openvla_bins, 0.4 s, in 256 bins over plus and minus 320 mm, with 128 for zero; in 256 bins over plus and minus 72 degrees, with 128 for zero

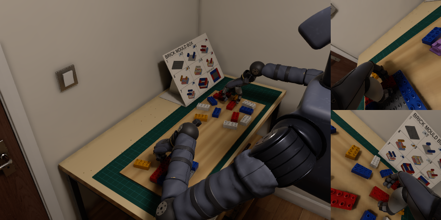R 346 -52 1516, 4 84 55, -84 -27 47, 45, tips 15 17 124, 24 77 125, 6 78 125, -10 40 66, -22 39 59. L 6 205 1170, 3 84 55, 83 28 -48, 26, tips 14 -25 124, 23 -66 125, 5 -66 125, -10 -43 56, -22 -42 51. Camera 852, -4 -84 -55

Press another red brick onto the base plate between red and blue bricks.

128 128 128 128 128 128 127 128 128 128 128 128 128 128 128 128 128 128 128 128 128 128 128 131 130 128 128 128 29 128 128 128 128 128 128 128 128 128 128 128 128 128 128 128
